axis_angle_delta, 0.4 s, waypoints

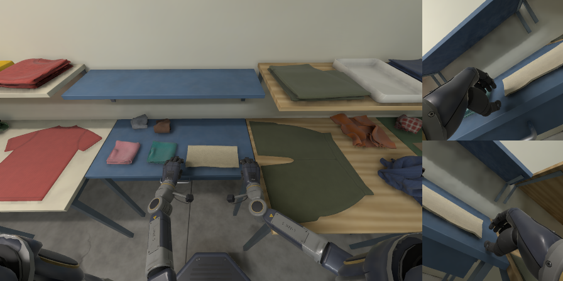R 524 -156 839, 70 5 -72, 72 -3 70, 30, tips 15 24 124, 21 69 125, 4 69 125, -13 70 122, -28 72 109. L 531 149 838, 69 -9 -72, -72 2 -69, 30, tips 15 -24 124, 21 -70 125, 4 -69 125, -12 -70 121, -27 -71 109. Base. Head 0 48. Camera 111 -1 1501, 67 0 -75, 0 -100 0

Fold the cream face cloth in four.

right position: -0.5 -0.5 0.5; rotation: -0.17 0.86 0.48 5.0; gripper: 4.3; thumb: 0.0 -0.6 0.0; index: 0.0 0.7 0.0; middle: 0.0 0.7 0.0; ring: 0.0 0.6 0.0; little: 0.0 0.7 0.0
left position: -1.1 1.0 1.1; rotation: 0.27 0.87 -0.40 2.2; gripper: 3.0; thumb: 0.0 0.1 0.0; index: 0.0 -0.1 0.0; middle: 0.0 -0.1 0.0; ring: 0.0 0.0 0.0; little: 0.0 0.0 0.0
head: -0.1 0.1
